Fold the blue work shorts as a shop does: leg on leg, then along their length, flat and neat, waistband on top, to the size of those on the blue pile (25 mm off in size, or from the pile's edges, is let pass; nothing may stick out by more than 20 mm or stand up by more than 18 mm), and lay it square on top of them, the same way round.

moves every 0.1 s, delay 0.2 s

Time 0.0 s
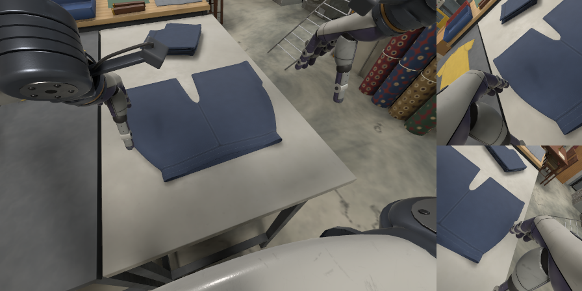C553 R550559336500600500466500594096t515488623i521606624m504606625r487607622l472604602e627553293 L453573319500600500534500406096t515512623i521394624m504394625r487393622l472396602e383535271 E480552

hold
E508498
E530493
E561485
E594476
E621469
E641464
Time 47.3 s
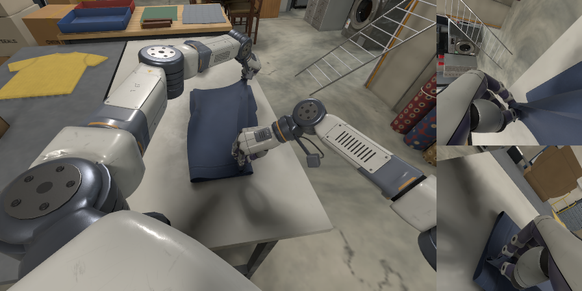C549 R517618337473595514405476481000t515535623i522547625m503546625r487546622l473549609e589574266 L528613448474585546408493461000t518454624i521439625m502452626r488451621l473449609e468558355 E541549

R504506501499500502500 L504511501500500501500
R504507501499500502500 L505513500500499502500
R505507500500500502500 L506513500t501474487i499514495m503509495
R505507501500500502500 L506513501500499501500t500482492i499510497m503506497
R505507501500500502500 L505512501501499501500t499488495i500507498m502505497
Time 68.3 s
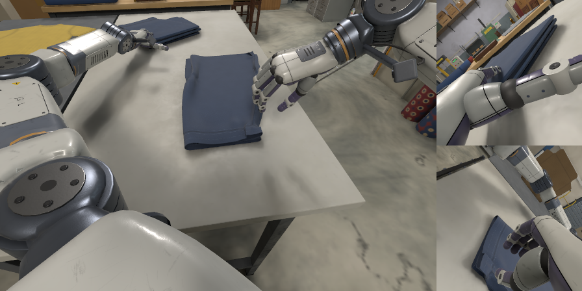C549 R529566335476596515404479482032t515523624i521570626m504571625r488571622l472573609e595545265 L426593458502589545496545411096t622497532i525366607m505358612r484365607l465382592e405554335 E541549

L490507499i500502501r501505503
L486507500i501500500r501505504
L480507500i501496497
L476508500r501504503
L473508500m493511507r501503503
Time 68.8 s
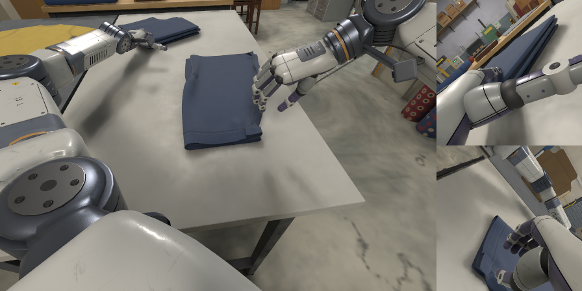C549 R529566335476596515404479482032t515523624i521570626m504571625r488571622l472573609e595545265 L425593458502589545495545411096t622497532i524366608m503359612r484367608l465382592e405554335 E541549

L474508501i500503502m494511507r501503502
L475508501i499504504m494510507r501503502
L475508501m494510507r501503501
L475507502m494509507r501502501
L474507502i500502501m493511507r500502501
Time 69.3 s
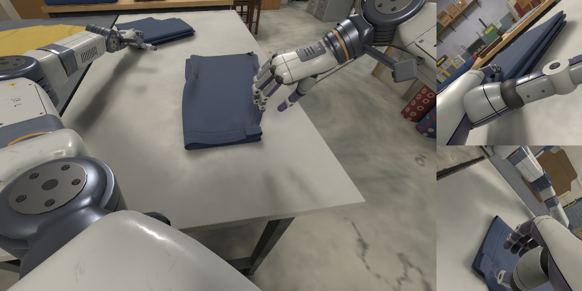C549 R529566335476596515404479482032t515523624i521570626m504571625r488571622l472573609e595545265 L414593459502589545495545411096t622497532i525365606m504359613r485367608l465382592e404554334 E541549

L475508502i500499499m493512508
L475508502i500498498r499501502
L476508503i500501500r499502503
L475507503i500502502m492512508r498503503
L475508504m492512507
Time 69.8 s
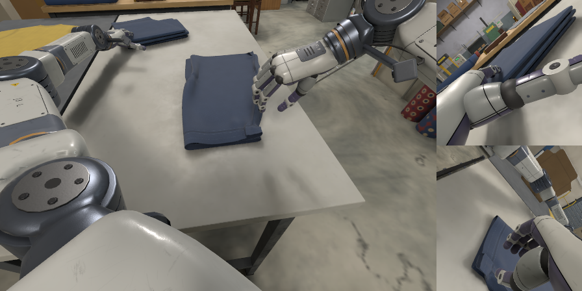C549 R529566335476596515404479482032t515523624i521570626m504571625r488571622l472573609e595545266 L404593459502589545496545411096t622497532i525365606m505359613r485366608l465382592e404555335 E541549

L475508504i500502502r499503502
L475507505i500503503m492511507r500502501
L477508504i500501501m492512507r501500499
L485508502i500499499m492512507r502499498
L492508500i501496496r503499498e530500517
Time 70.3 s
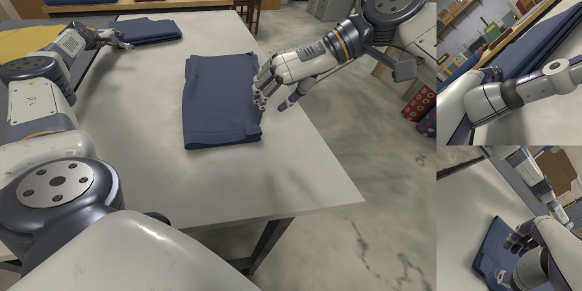C549 R529566335476596515404479482032t515523624i521570626m504571625r488571622l472573609e595545266 L393593461502589545496545411096t622497532i525367608m504360613r483367609l465382592e411557340 E541549

Li501496496m493513508r502500500e522499513
Li501495496r500500501
Lm494513508r498500501
Li500499499
L496506499i499504503
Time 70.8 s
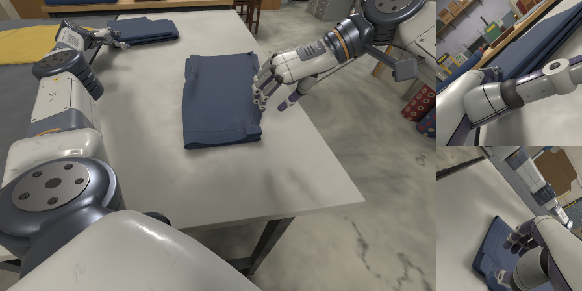C549 R529566335476596515404479482032t515523624i521570626m504571625r488571622l472573609e594545265 L390593462502589545496545411096t622497532i525365606m504359613r486366607l465382592e421558346 E541549

L496501498i499505504m495513508e490496495
L498496497495497499500e477492487
L502490496494496499500
L507487498495495499500m497509506
L516489502497495499500m500506504
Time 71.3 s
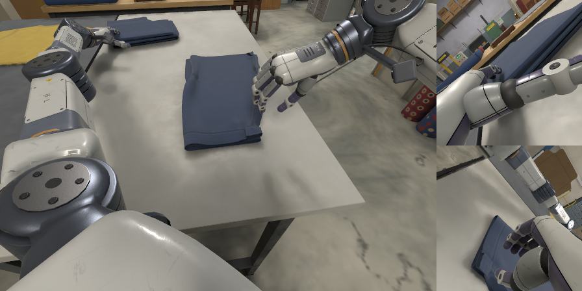C549 R529567335476596515404479482032t515523624i521570626m504571625r488571622l472573609e595545265 L390592461501590544497544410096t622497532i525367608m503362615r484366608l465382592e416556343 E541549

L524494505498495500500m505497498
L527497507499496500500m505492495
L527498508499496500500m503492495
L527499508499496500500
L527499507499497500500
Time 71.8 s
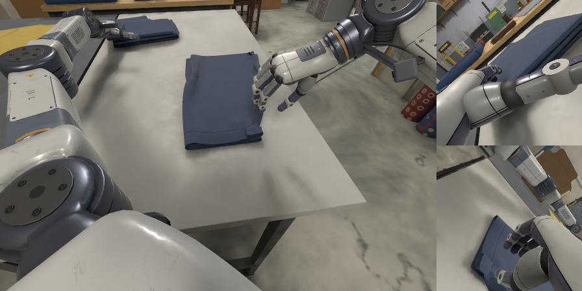C549 R529566335476596515404479482032t515523624i521570626m504571625r488571622l472573609e595545265 L399587462498592539504539408096t622498532i525367608m504365617r484366608l465382592e412552340 E541549

L526501507500497500500
L527502508500496499500
L526504508500496500500
L526505507500496500500
L520505506500497500500
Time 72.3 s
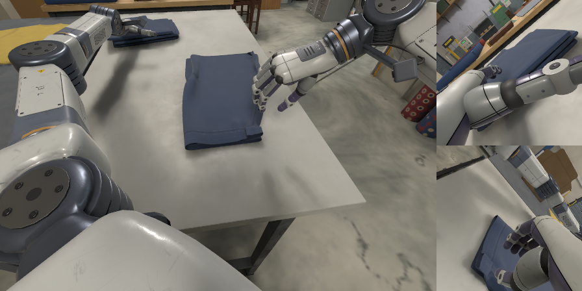C549 R529566335476596515404479482032t515523624i521570626m504571625r488571622l472573609e595545265 L413587466496593538511538408096t622498532i525367608m505361614r484366608l465382592e417551343 E541549

L514505505500498500500
L507503502
hold
hold
hold
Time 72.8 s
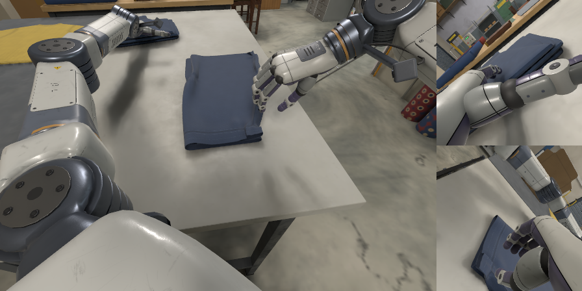C549 R529566335476596515404479482032t515523624i521570626m504571625r488571622l472573609e595545265 L423589469494593537515538409096t622498532i525367608m504361614r484366608l465382592e422551346 E541549

L500502500e501497500
L500504500
L501506500501500500500m499500500
L501509499501501500500m499501500
L502510499501501500500m499503501
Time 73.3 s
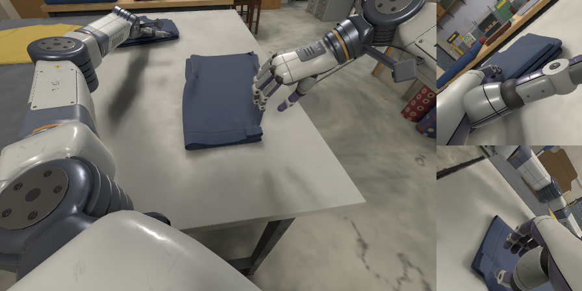C549 R529566335476596515404479482032t515523624i521570626m504571625r488571622l472573609e595545265 L423590469494592538515538409096t622498532i525367608m504360614r484366608l465382592e422551346 E541549

L502510499i500503503m500506504r500501501
L502510500500501500500i500504504m501509506r501502502
L501509500i501505504m503511508r501504503
Li502506505m504510507r502505503
Li502506505m504509507
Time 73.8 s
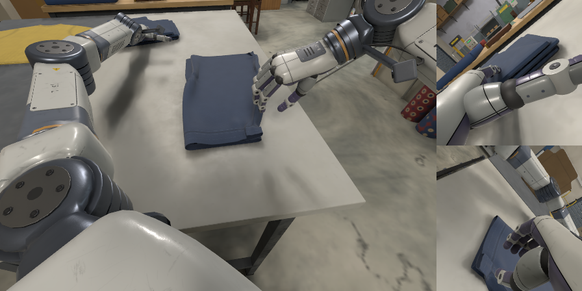C549 R529566335476596515404479482032t515523624i521570626m504571625r488571622l472573609e595545265 L423593469494591541514542410096t622498532i524366607m503358611r484365607l465382592e420552346 E541549

L501508499i501506505m504508506r501505503
Lm503507506r500504503
Li499503502r499503503
L501508498i499499499m502508507
L500508494i498497497m501510507r498503503
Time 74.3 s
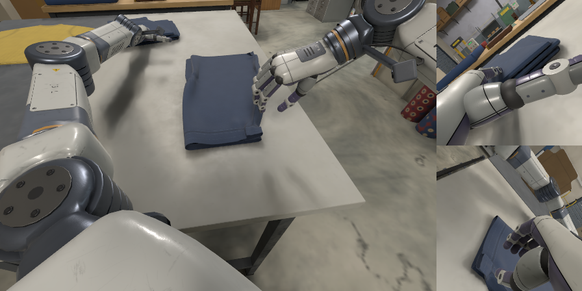C549 R529566335476596515404479482032t515523624i521570626m504571625r488571622l472573609e595545266 L423593470494590543514543411096t622498532i526367609m505359612r485367608l465382592e420552346 E541549

L499507489496501501500i498499499m501511508r498503503
L497506482496502500500i498501500m501510507
L495506475496502500500i499504503m500511508r498507505
L494506473497502500500i500506505r499506504
L495506473497502499500i502506505r499504503
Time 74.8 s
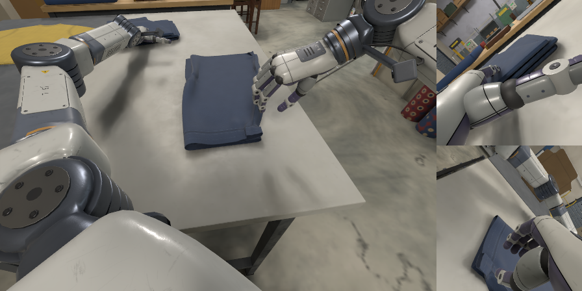C549 R529566335476596515404479482032t515523624i521570626m504571625r488571622l472573609e595545265 L423593465494591542512542410096t622498532i524365606m504356611r484364607l465382592e414552342 E541549

L495506473496502499500i503505504m500510507r499504502
L495506474i503505504
L495506474496501500500i503505504m499509506r500503502
L495506473496502499500m498509506r500503502
L495506473496502499500i501505504m497509506r501503503
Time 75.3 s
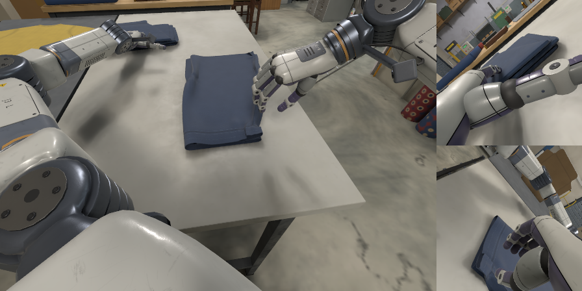C549 R529566335476596515404479482032t515523624i521570626m504571625r488571622l472573609e595545265 L422593453496591542508542410096t622498532i525367607m505357612r484366608l465382592e400553331 E541549

L495506474495502500500i500505504m496510507
L495506474495502500500i498505504m496511507r500504504e486507479
L495506474496502500500i498504504
L495506474496502500500i498505504m496512508r500505504
L496506473495502500500m498513508r501505503
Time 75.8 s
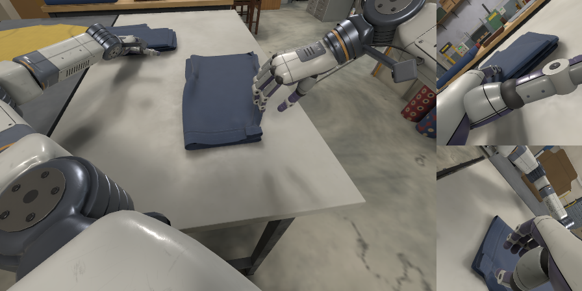C549 R529566335476596515404479482032t515523624i521570626m504571625r488571622l472573609e595545265 L420592440498592540504540408096t622498532i525366607m504357612r484366608l465382592e391556320 E541549

L496506473495502499500i500505504r502502501
L496507474495502499500i501505504m501513508r503500499
L496507474i503504503m502513508r504500499
L497506474495501500500i504505503m503513508
L497506478495501500500i503504503m503513508e493504483
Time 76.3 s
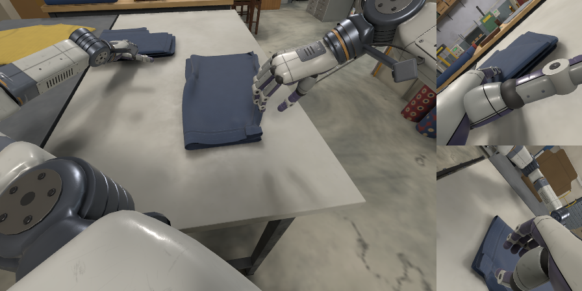C549 R529566335476596515404479482032t515523624i521570626m504571625r488571622l472573609e595545265 L419591425500592538499538408096t622498532i524367608m503359612r484366608l465382592e384558308 E541549

L497507484496501500500i502504503r499500501e496505489
L498507491i500504503m499512508r497500501
Li497504503m497512508r496500501
Li496504503m495512508r495501501
Li495504504m495512508r495501501
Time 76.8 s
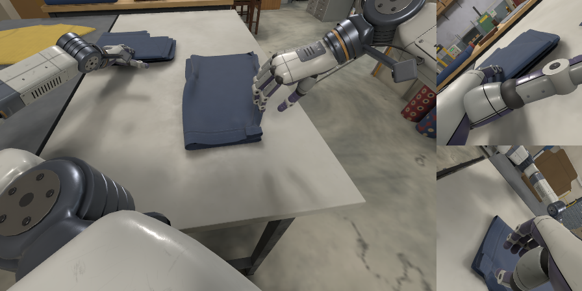C549 R529566335476596515404479482032t515523624i521570626m504571625r488571622l472573609e595545265 L418591416501593537498537407096t622498532i527367608m506358612r486366608l465382592e381560301 E541549

Lm495512508r496502501
R499501501 L497508499m497512508r499502501
Re501499500 Li501504503m499512508r502502501e500495501
Li504504503m502512508r505502501
Re502496499 Li506503502m504512508r507501501e500489502
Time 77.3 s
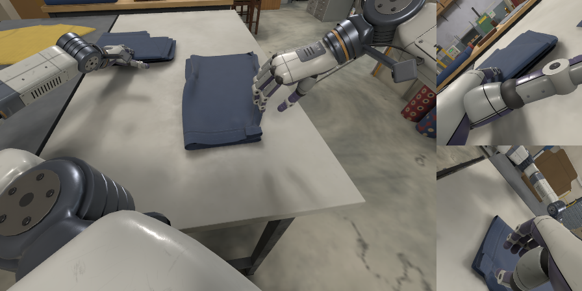C549 R529566335476596515404479482032t515523624i521570626m504571625r488571622l472573609e595545265 L418591416501593537497537407096t622498532i522367608m501359612r481367608l465382592e381560301 E541549

Re502495499 Li506503502m505513508r507501500e501486502
R500501501e503493499 Lr505500501e501485503
Re503493499 Li502503502m500513508r501500501e501483503
Re502493499 Li498502502m497512508r496500501e501482503
Re502491499 Li495502502m495511508r491501500e501480503
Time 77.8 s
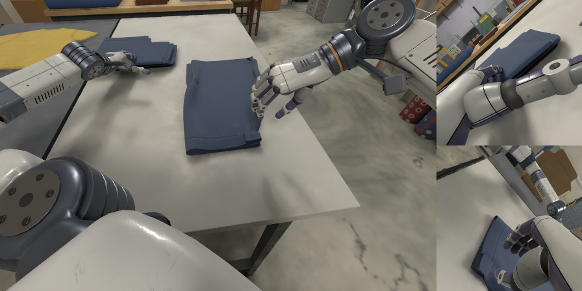C549 R529572335476596515404479482032t515523624i521570626m504571625r488571622l472573609e596549265 L418597416501593537498537407096t622498532i528368608m507359612r489367608l465382592e381561300 E541549

Re502491499 Li493502502m493511507r490500499e502480504
Re502491499 Li494502501m494512507r490499498e502480505
Re501491499 Lm496513508r495500499e502481505
Re501491499 Li500498498m499512508r503500500e502481505
Re501491499 L496509500496499500500i505495496m502511507r507501501e502482505
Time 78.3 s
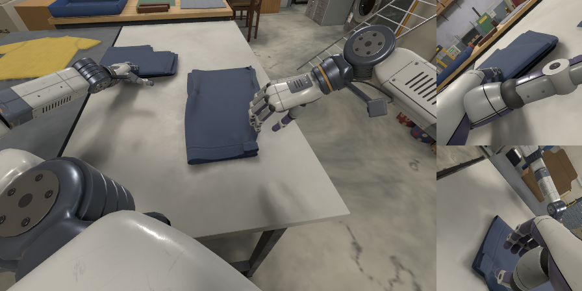C549 R529581335476596515404479482032t515523624i521570626m504571625r488571622l472573609e597553264 L418606416501593537497537407096t622498532i522367608m502359612r480366608l465382592e381560301 E541549

Re500493499 Li508496496m505510507e502485505
Re500492499 Li510496496m506510507r503500501e503484506
Re500490499 Li504499499m505510507r504501501e503482507
Re500491499 L499507500i498502502r504502502e503482507
Re500492499 Li495504504m501511508r504503503e503484507
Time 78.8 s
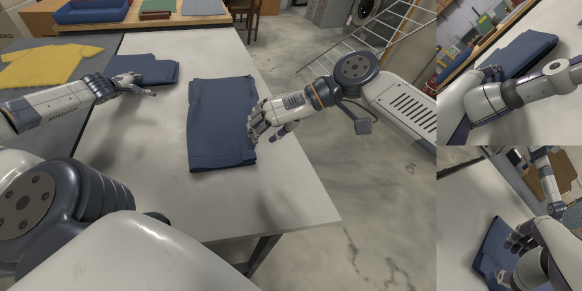C549 R529593335476596515404479482032t515523624i521570626m504571625r488571622l472573609e597560264 L418618416501593537497537407096t622498532i529364605m505358611r483365607l465382592e382564302 E541549

Re499492499 Li496503503m498511508r502504503e503486507
R499500501e499493499 Li496503502m496511508r500505504e503486506
Re499494499 L499507500i495500499m495512508r499504502e503488506
R500500501 L499507500i495499498m494513508r498503502e502490506
Li496501500r499502501e501494504
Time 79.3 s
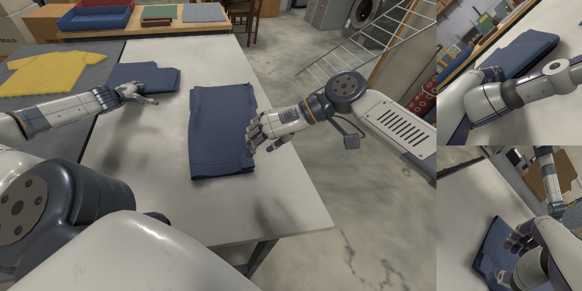C549 R529602335476596515404479482032t515523624i521570626m504571625r488571622l472573609e597565263 L418627416501593537498537407096t622498532i526366608m505358612r485366608l465382592e383567304 E541549

Li501501501r501502501
Li503502502m499512508r503501501
Lm501512508r505501501
Li503502502m503511507r506500500
Li504505504m504511507r506500500
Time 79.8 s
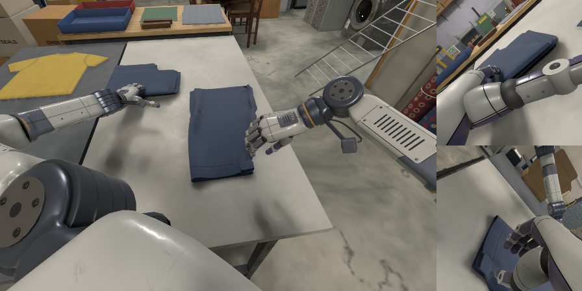C549 R529604335476596515404479482032t515523624i521570626m504571625r488571622l472573609e597566263 L418629416501593537497537407096t622498532i523367607m502359612r483367608l465382592e384568304 E541549

L498507497i504505504m504511507r503500500
L499507491i503505504m503510507r499500501
L500506484i501505504m501509507r494501501
L501506476496501500500i499505504m498509507r491502502
R499500500 L501505472i497504504m496510507r491503502
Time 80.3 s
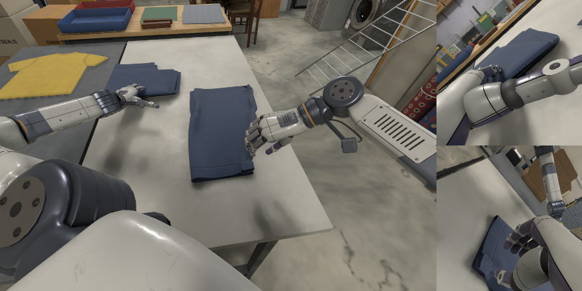C549 R529604335476596515404479482032t515523624i521570626m504571625r488571622l472573609e597566263 L418629414501593537498537407096t622498532i527367608m506358612r488365607l465382592e383568302 E541549

L500504472496501501500i495504503m495512508r492503501
L500503473i494501501m495512508r499500499
L500503472497501500500i496498498m497512507r506498497
L501503472i500495496m500510506r507498498
L501501473497501500500i503496497m504503501
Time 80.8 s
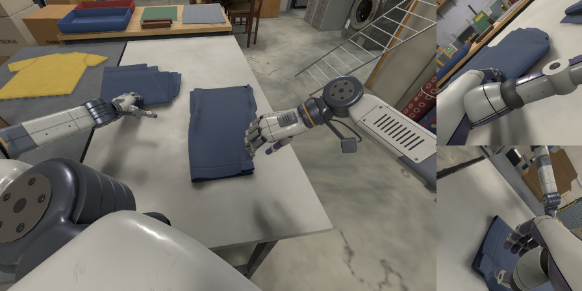C549 R529604335476596515404479482032t515523624i521570626m504571625r488571622l472573609e597566263 L419629399501594534496534406096t622498532i521371611m501363616r478368609l465382592e380569291 E541549

L502501473i504495496m509497497r501500501
L502501473i503497498m510491493
L502500473498501500500m506490493
L502499474i501501501m498495498
L503499474i500501501m494501501
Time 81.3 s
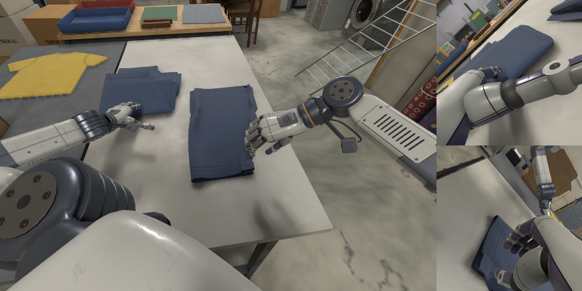C549 R529604335476596515404479482032t515523624i521570626m504571625r488571622l472573609e597566263 L420630385501595532495532405096t622498532i524366607m510361613r484367608l465382592e377568279 E541549

L503499474499501499500m495503503
L503499473e500497475
L503499473499501500500m499501501
L503500473498501500500e500489480
L503500474e499481484
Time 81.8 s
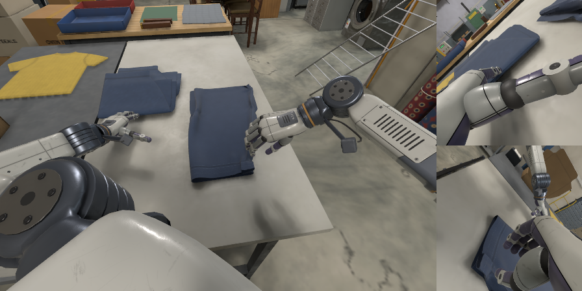C549 R529604335476596515404479482032t515523624i521570626m504571625r488571622l472573609e597566263 L422629370502595530493530405096t622498532i525367608m505360614r484367608l465382592e377567266 E541549

L503500474499501500500e500480485
L503500474499501500500e501483483
L503499477499501500500e501484484
L503499482499501500500e501487488
L502500489e501492494
